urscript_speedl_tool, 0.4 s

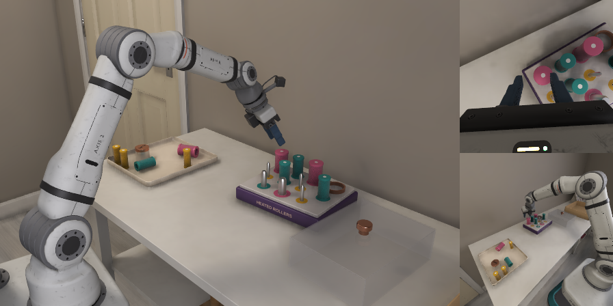R 127 525 1310, 46 87 19, 38 1 -93, 46. Camera 676, 0 40 92, 100 1 0

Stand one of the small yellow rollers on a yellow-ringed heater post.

speedl(in_tool([-0.137, -0.161, -0.100, 0.17, -0.02, -0.31]), a=5)
rq_move(167)
